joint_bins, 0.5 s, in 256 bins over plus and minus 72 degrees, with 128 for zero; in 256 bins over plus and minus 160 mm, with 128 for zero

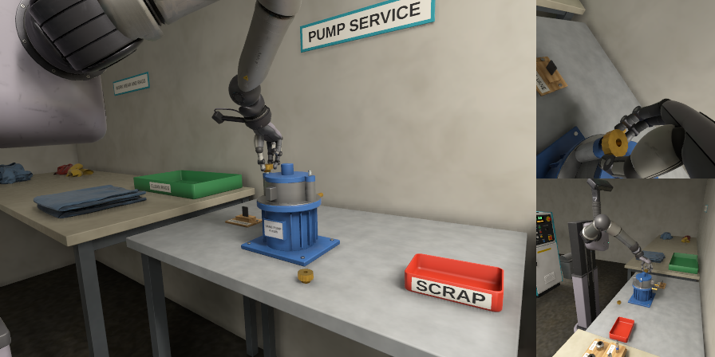R joints 124 37 39 121 54 44 -88, 488 -83 202, 0 -1 -100, 99 14 -1, 28, tips 14 18 105, 21 59 106, 4 59 105, -9 36 47. Torso joints 824. Base. Camera -114 -596 292, 75 64 -15, 64 -76 -5

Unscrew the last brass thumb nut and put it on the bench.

114 99 145 98 177 185 199 118 127 126 128 127 131 128 129 130 128 128 127 133 127 128 128 128
